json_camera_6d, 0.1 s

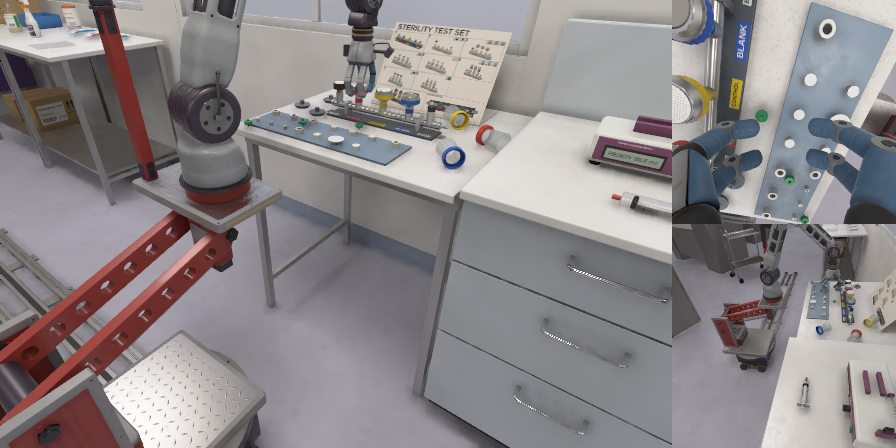R 72 -381 1181, -1 84 55, -35 51 -79, 47, tips 19 -31 131, 18 32 131, -18 31 131, -18 -32 131. Base. Camera 1316, 0 -83 -55
{"arm": {"position": [0.072, -0.381, 1.181], "rotation": [0.937, 0.196, -0.290, -0.350, 0.511, -0.785], "gripper": 0.047, "thumb": [0.019, -0.031, 0.131], "index": [0.018, 0.032, 0.131], "middle": [-0.018, 0.031, 0.131], "ring": [-0.018, -0.032, 0.131]}, "base": [0.000, 0.000, 0.000]}

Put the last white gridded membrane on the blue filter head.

{"arm": {"position": [0.032, -0.339, 1.146], "rotation": [0.954, 0.175, -0.244, -0.300, 0.517, -0.802], "gripper": 0.047, "thumb": [0.019, -0.031, 0.131], "index": [0.018, 0.032, 0.131], "middle": [-0.018, 0.030, 0.130], "ring": [-0.018, -0.031, 0.131]}, "base": [0.000, 0.000, 0.000]}
